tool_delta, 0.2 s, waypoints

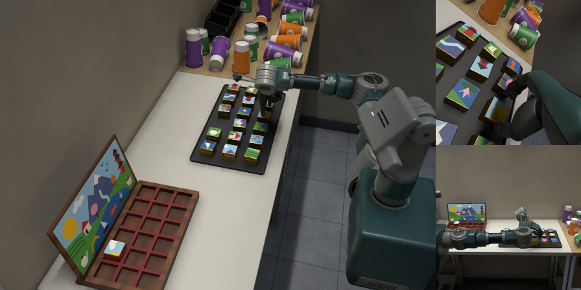R 176 962 1309, 1 100 0, 31 0 95, 50, tips 15 14 125, 23 79 126, 6 79 125, -10 40 66, -21 39 60. Base. Camera 1032, 0 66 75, 100 0 0

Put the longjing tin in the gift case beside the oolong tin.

R500500508501500499504t500497500i500503500m500503500r500500500l500500500 B500501500
